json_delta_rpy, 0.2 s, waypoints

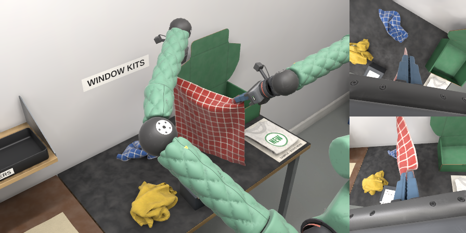R 604 -29 408, 76 20 -61, 26 -97 0, 2. L 906 51 413, 20 6 -98, 25 -97 0, 1. Base. Camera -201 910 1223, 63 -50 -59, -63 -78 -2

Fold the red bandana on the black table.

{"right": {"position": {"x": -0.6, "y": 4.4, "z": -4.4}, "rotation": {"roll": 0.0, "pitch": 0.0, "yaw": 0.1}, "grip": 0.00}, "left": {"position": {"x": -1.8, "y": 3.9, "z": -1.4}, "rotation": {"roll": 0.0, "pitch": 0.0, "yaw": -0.1}, "grip": 0.00}}
